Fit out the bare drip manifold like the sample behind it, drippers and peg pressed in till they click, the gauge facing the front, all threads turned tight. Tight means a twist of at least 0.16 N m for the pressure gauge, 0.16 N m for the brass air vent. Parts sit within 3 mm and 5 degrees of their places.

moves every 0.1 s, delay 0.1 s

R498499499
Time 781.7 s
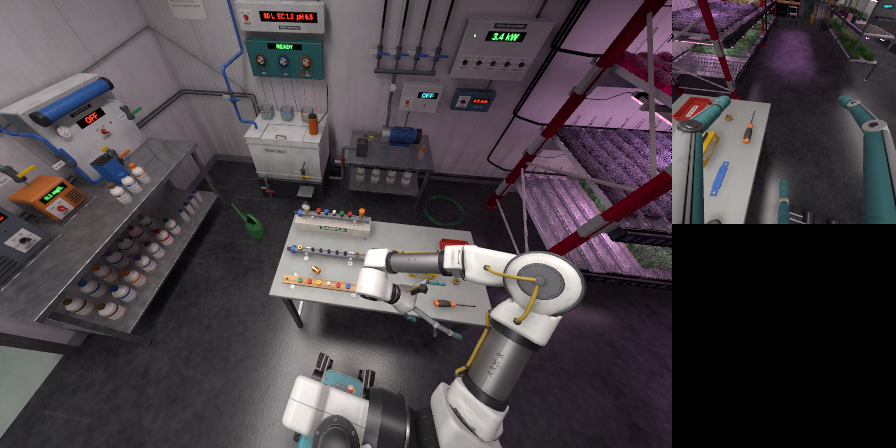C553 R586691299581558492467534412175t500404700i583548700m417548700e592593284

B500503500
B500511500
B501523500
R494498501 B501534500
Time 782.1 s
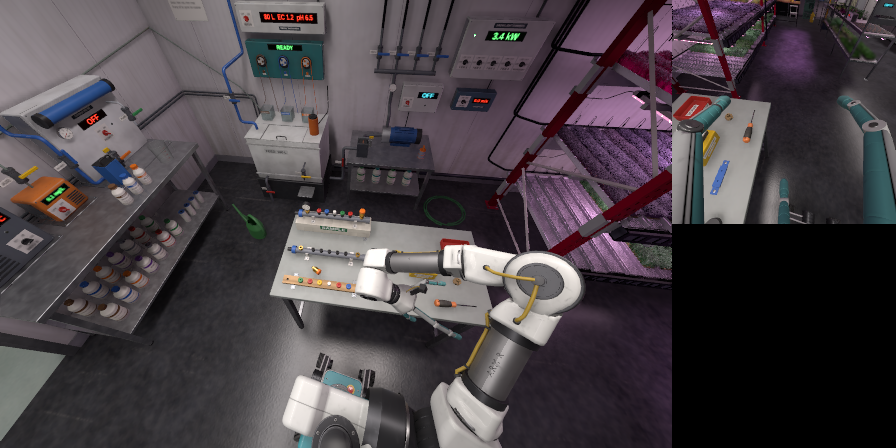C553 R584692300581558492466534412175t500404700i583548700m417548700e590593284

B501544500
B501553501
B502559501
B502563500
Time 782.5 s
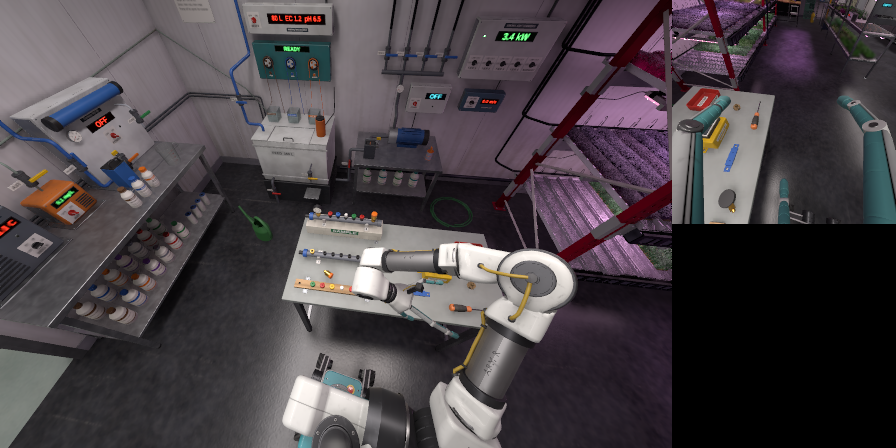C553 R582692300581558492467534412175t500404700i583548700m417548700e589593285

B502565500
B502566500
B502565500
B502562501
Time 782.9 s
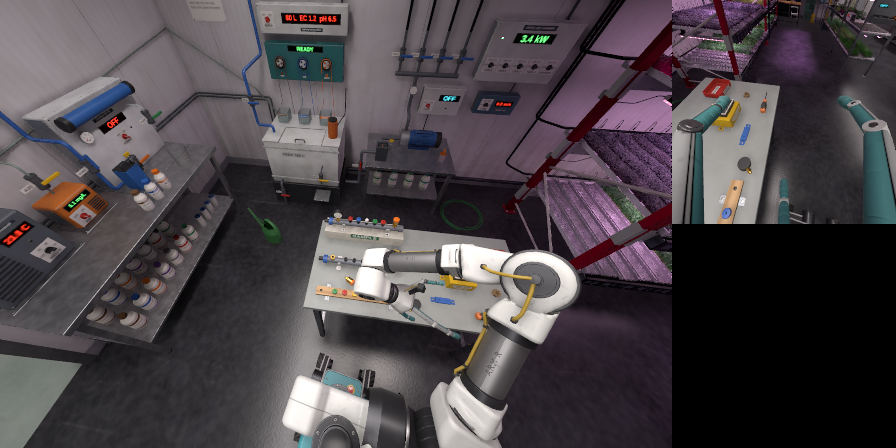C553 R585691300581558492467534412175t500404700i583548700m417548700e593593283

B502558501
B502551500
B501543500
B501533500
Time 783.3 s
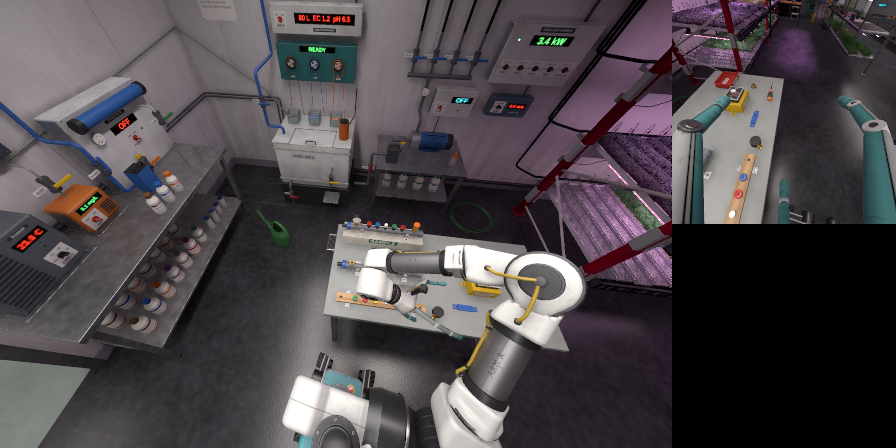C553 R587691299581558491467534412175t500404700i583548700m417548700e597593282

B501523500
B500512500
hold
hold
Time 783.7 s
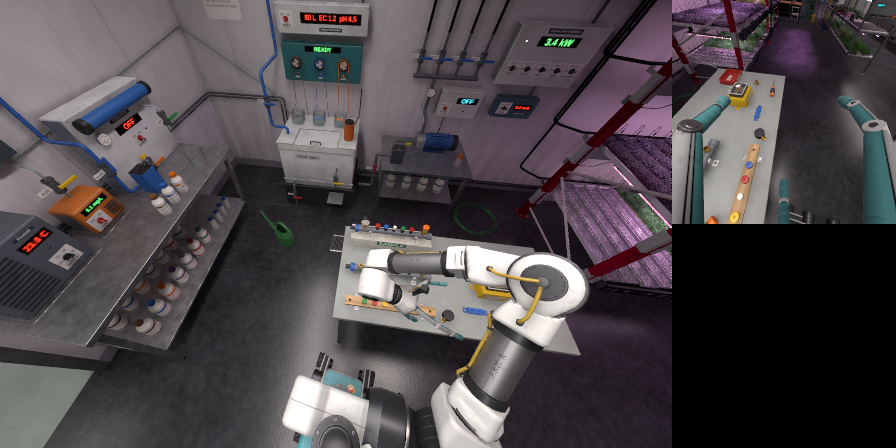C553 R589691298581557491467534412175t500404700i583548700m417548700e597593282

hold
hold
hold
hold
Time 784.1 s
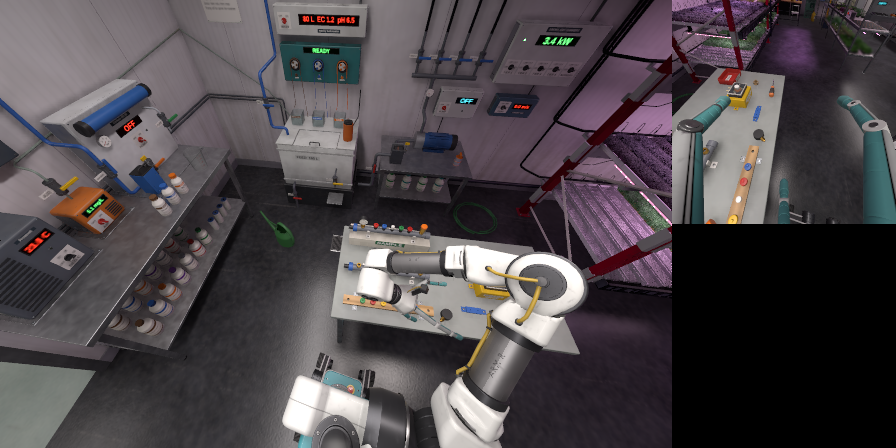C553 R586692299581558492467534412175t500404700i583548700m417548700e592593283

hold
hold
hold
hold
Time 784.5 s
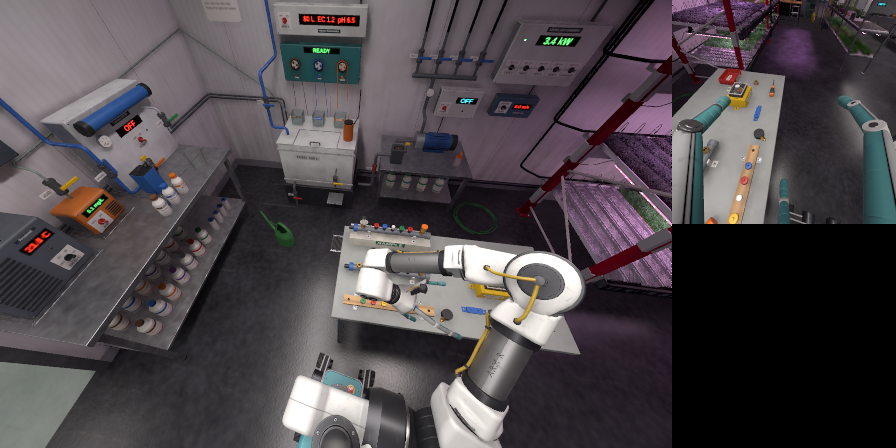C553 R586691299581558492467534412175t500404700i583548700m417548700e592593284

R502504501500500501500t500503500i497499500m503499500
R506508503501501503500t500509500i492496500m508496500
R509512504501501504500t500512500i490494500m510494500
R511513504502501505500t500511500i491494500m509494500
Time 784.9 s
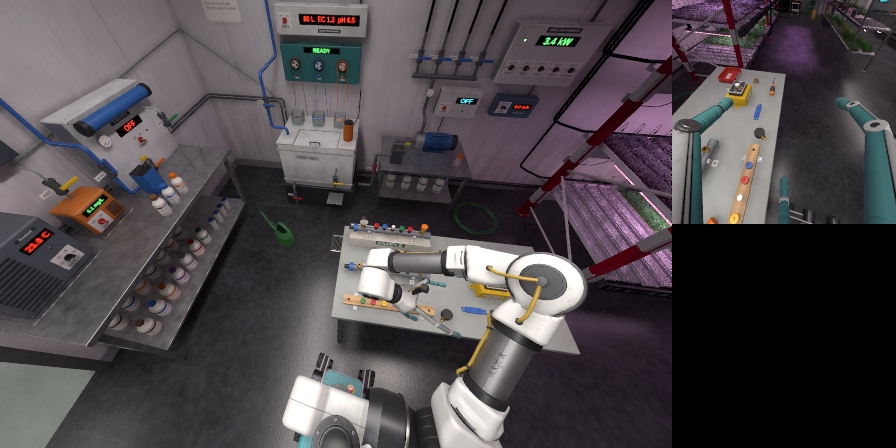C553 R587693300580559492466534412171t500408700i579546700m421546700e594593284

R512514504502502506500t500511500i491494500m509494500
R514516506502502508500t500511500i491495500m509495500
R516518507502502509500t500511500i490495500m510495500
R517520507502502510500t500511500i490495500m510495500
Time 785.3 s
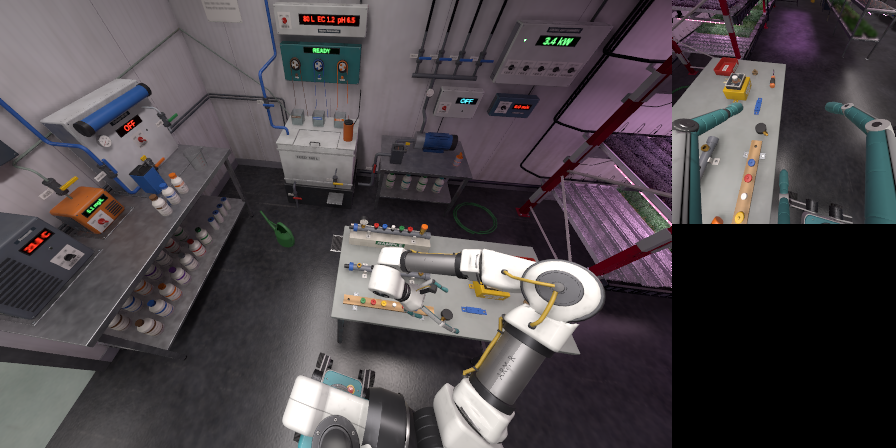C553 R592700302574566491461532414137t500426700i565538700m435538700e601597281

R518521507503503510500t500511500i490494500m510494500
R517521507503503511500t500511500i491494500m509494500e539523481
R518521508503503511500t500511500i490494500m510494500e544530478
R518520508503503512500t500511500i490494500m510494500e543532475
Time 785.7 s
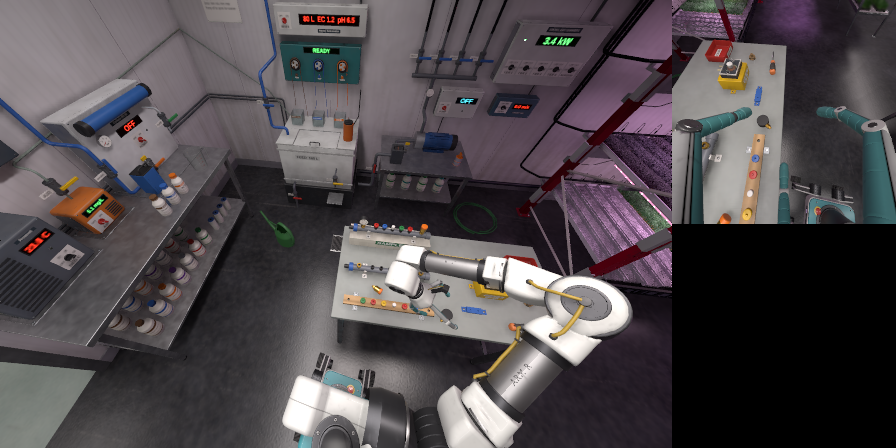C553 R598708305565576490454529416109t500440700i553530700m447531700e613603276

R519521508503504512500t500511500i490494500m510494500e542534473
R518520508502504513500t500512500i490494500m510494500e540537472
R518521507502504513500t500501500i498499500m502499500e539541470
R518521507502504513500t500513498i484491498m516491498e535541469
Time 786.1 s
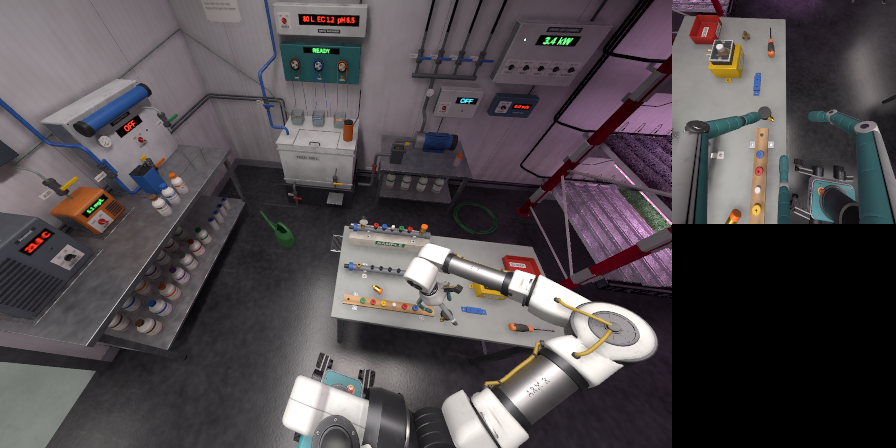C553 R604717308551585490445523420080t500455700i541523700m459523700e628615267

R519521507503504512500t500503500i498499500m502499500e530538469
R518520508502504512500t500502500i498499500m502499500e526535470
R519521508502505513500t500498501i503502501m497502501e522535471
R519521508502505513500e518531473
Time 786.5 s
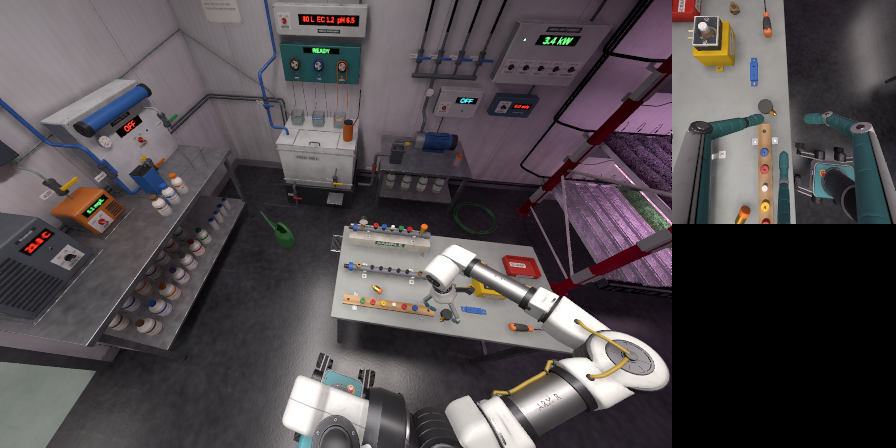C553 R610725312536592489438516423071t500458700i536521700m464521700e638628258

R519522507502505513500t500501500
R518521507501504512500
R518521508501504512500
R518521508501504512500
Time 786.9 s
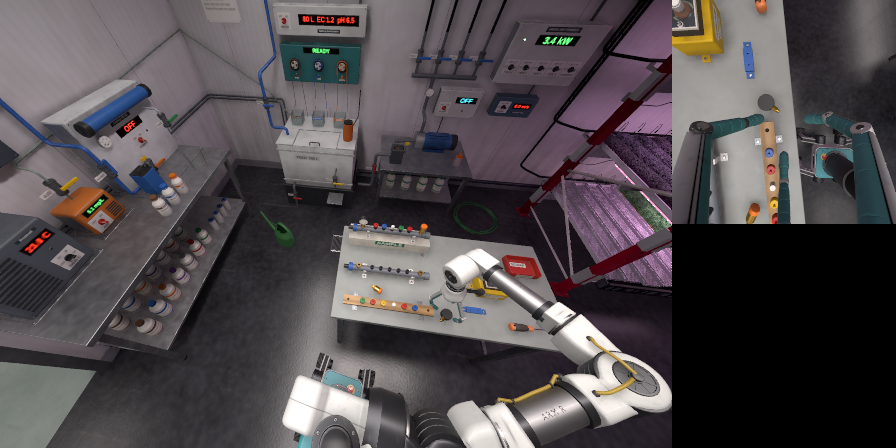C553 R616734315520597488432506427070t500459700i536521700m464521700e643638250

R519522508501505511500
R519522507501504511500
R518522507501504510500
R518522508501504510500
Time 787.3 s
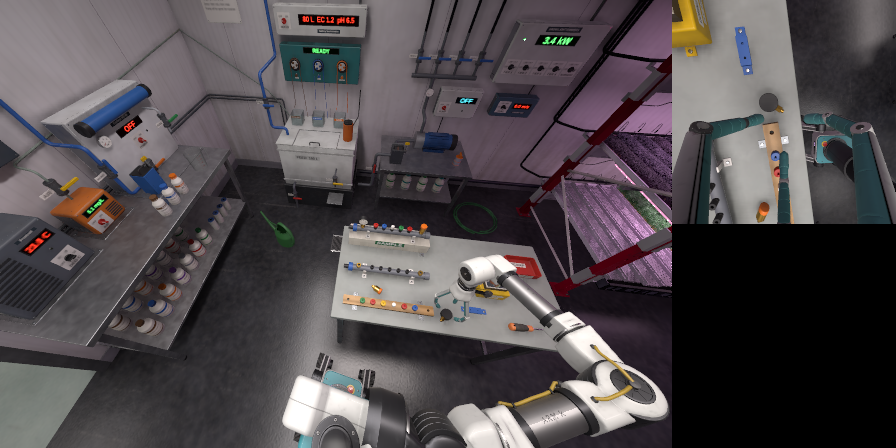C553 R622742318505599488428496431070t500459700i536521700m464521700e645644246

R517523508501504510500
R517523507500503509500
R516523507500503508500
R515521506500503506500
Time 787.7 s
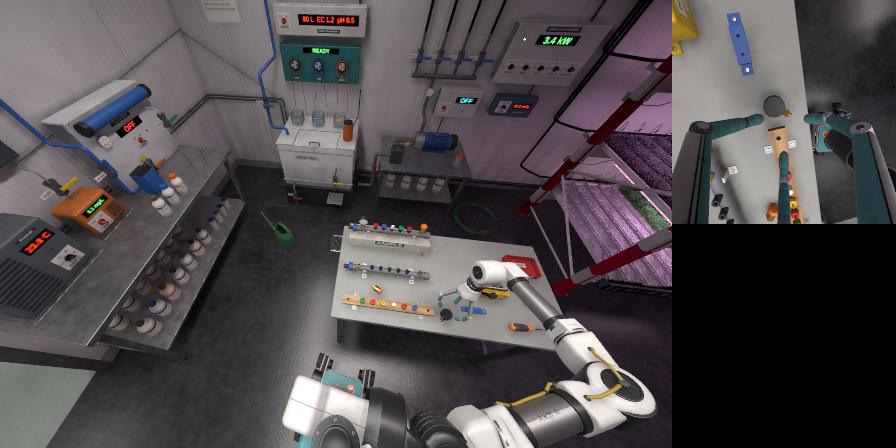C553 R628751321493599488426486434070t500459700i536521700m464521700e646649245

R511520505501502504500
R508518503
R505517502501500501500
R504516502
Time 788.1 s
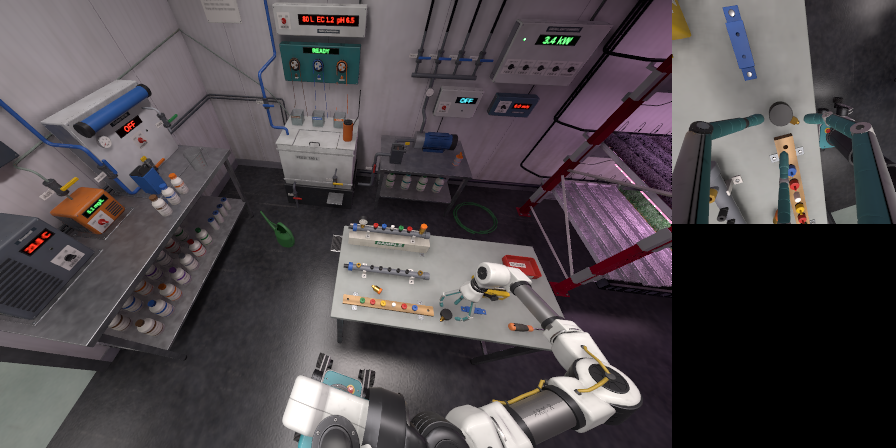C553 R632759323487598488425483436070t500459700i536521700m464521700e645654247

R503511501e499503506
hold
hold
hold
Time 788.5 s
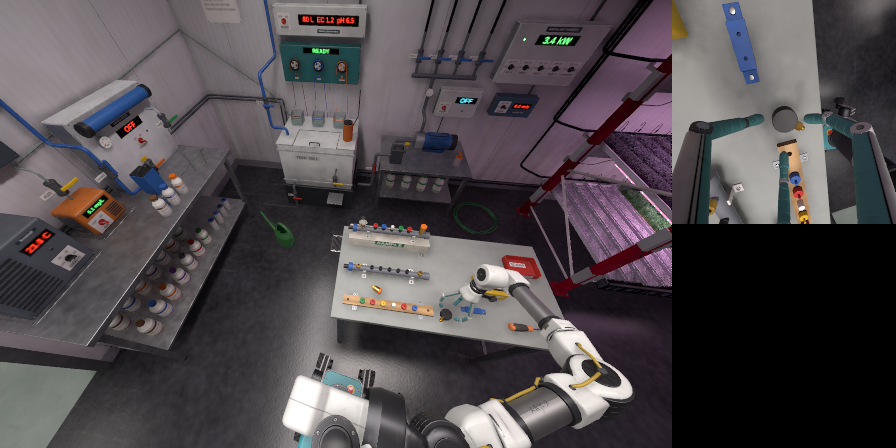C553 R633763323487598489425483436070t500459700i536521700m464521700e645655249

hold
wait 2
R497498499
R496497499
hold
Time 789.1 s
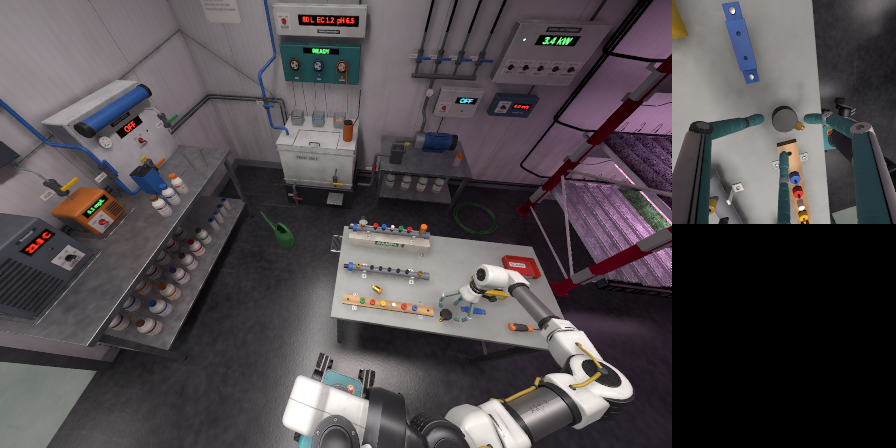C553 R633763323487599489425483436070t500459700i536521700m464521700e645655249

hold
hold
R500508496t500503500i497498500m503498500
R500517494t500505500i495497500m505497500
R499523494t500505500
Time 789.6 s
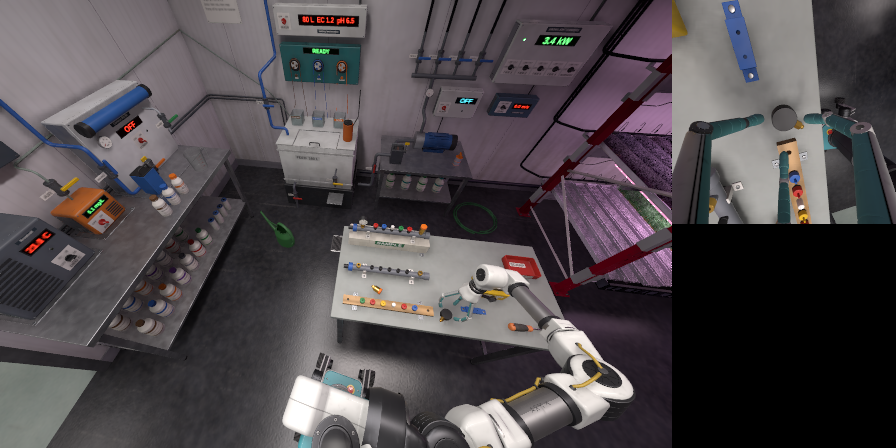C553 R633763323487599489425483436069t500459700i535520700m465520700e645655249

R497521496t500505500i495497500m505497500
R496518497500500500500t500505500i495497500m505497500
R496514497t500505500i495497500m505497500
R497509498t500505500i495497500m505497500
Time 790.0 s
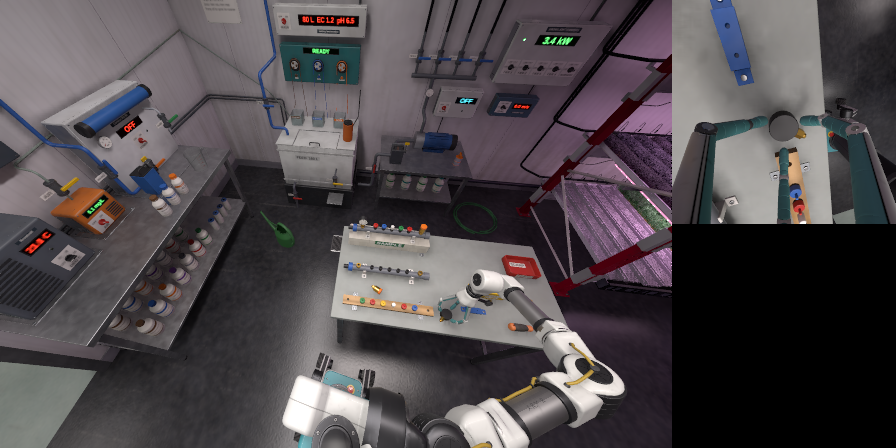C553 R632772321487598489425483436054t500466700i529517700m471517700e645659250

R498505498t500505500i495497500m505497500
Rt500501500i499499500m501499500
Rt500505499i492496498m507496498
Rt500511497i486492495m514492495
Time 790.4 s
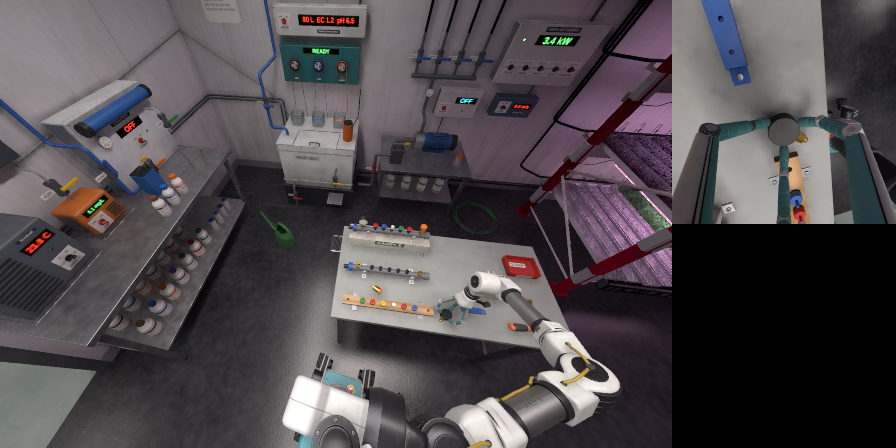C553 R632774321487598489425483436047t500469700i526515700m474515700e645660251

R499500499t500515496i481489494m519489494
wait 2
R492489503
R482480508
R466474519501498501500
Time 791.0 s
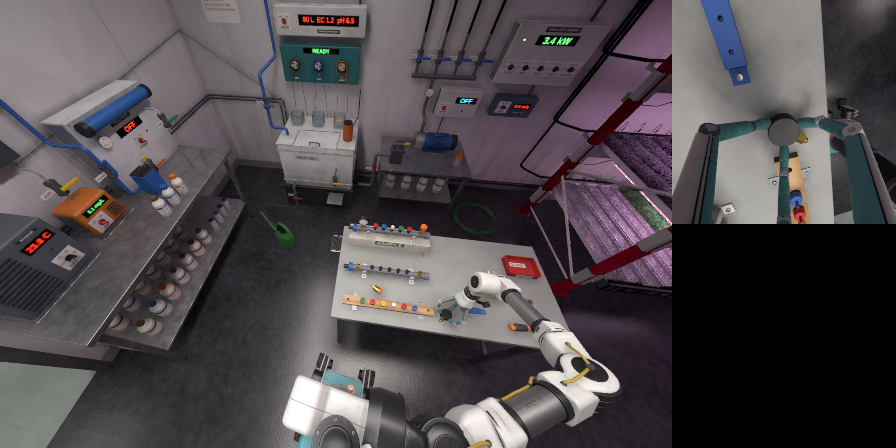C553 R632774321487598489425483436044t500471699i525515699m476514699e645660251

R453475526502495504500
R446478531507486510500e494499519
R445482531512476517500
R448484529517469521500
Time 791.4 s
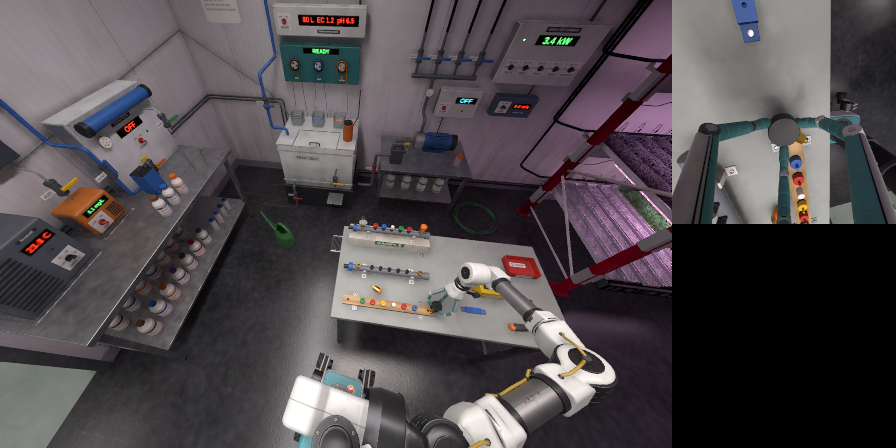C553 R617766330483598491431481431044t500471699i525515699m476514699e643657256

R451486527521467522500
R455487526524467521500
R457488525527467521500i482488495m518490495
R458488523529468520500
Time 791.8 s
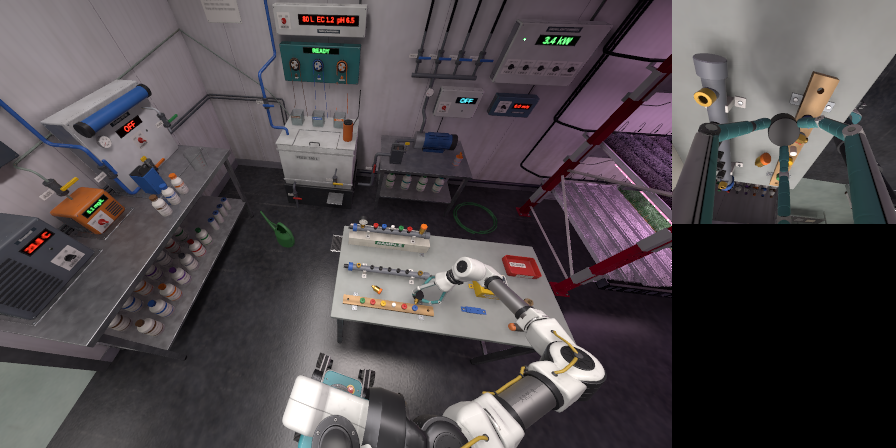C553 R598760341459591501468487406044t500471699i525515699m476514699e642663257

R459489523532470519500
R460490522534472517500
R460491522536473516500
R459491522538475515500
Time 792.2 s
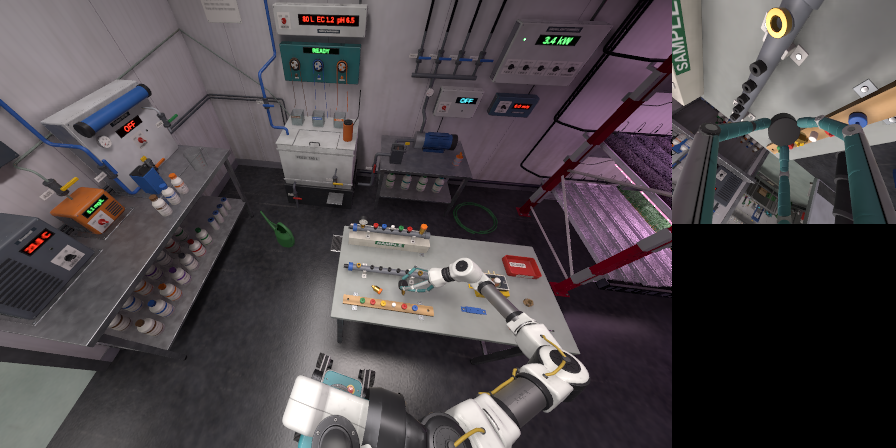C553 R582756350436576512505520402044t500471699i525515700m476514699e641673256

R458491523539477515500e488538504
R457491524541480514500
R455491525542482513500
R452491526543485512500
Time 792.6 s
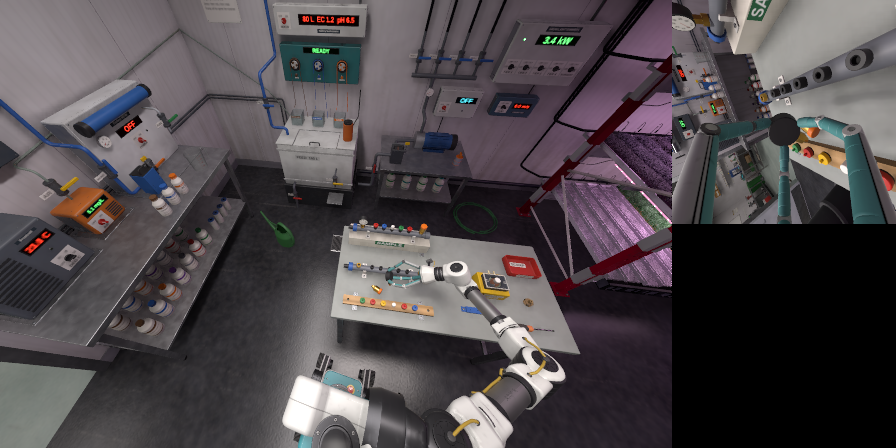C553 R566751359419554522524565427044t500471699i525515700m476515699e637686258

R448489528543487511500
R445489530541491510500
R444490531536494508500
R451496527523497505500
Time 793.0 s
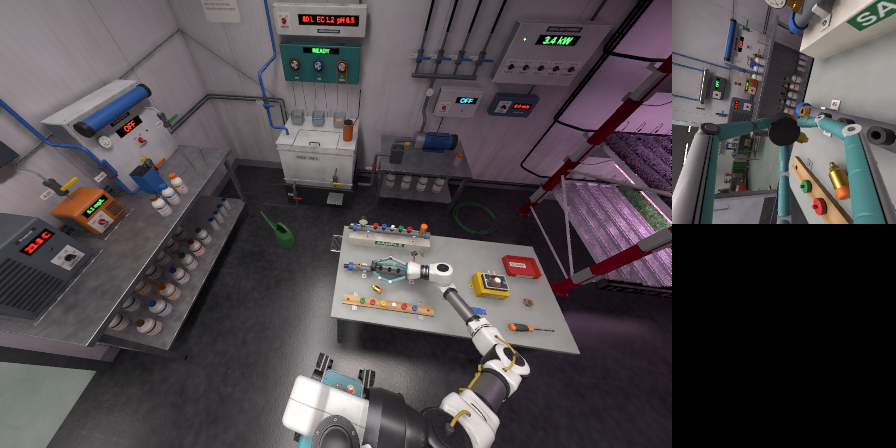C553 R547746370408528528521594474044t500471699i525515700m476515699e627703263

R461502521
R477503512503500501500
R489501504
R497499500e500498502
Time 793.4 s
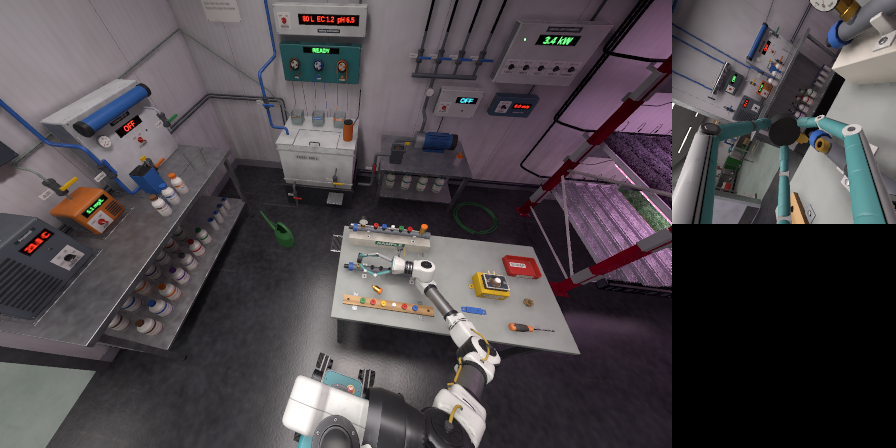C553 R533745378406518530517598494044t500471699i525515700m476515699e617712269

hold
hold
hold
R502506498502500501500
